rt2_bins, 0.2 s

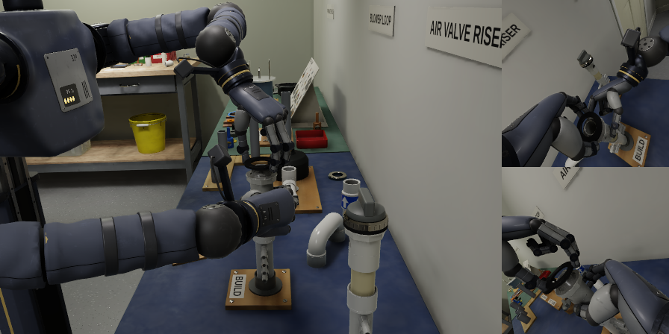R 526 -109 209, -31 90 -31, 94 33 0, 34, tips 15 20 124, 24 70 125, 6 70 125, -10 43 56, -22 41 51. L 523 -101 278, 0 0 -100, -87 50 0, 52, tips 16 -13 125, 24 -80 125, 7 -79 125, -10 -42 56, -22 -42 51. Base. Camera 639 -834 540, -17 92 -35, 99 16 -5

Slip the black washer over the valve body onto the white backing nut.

0 128 128 128 128 128 128 203 128 128 128 128 128 128 128 128 128 128 128 128 128 128 128 128 128 124 128 128 128 156 128 128 128 128 128 128 128 128 128 128 128 128 128 128 128 128 128 128
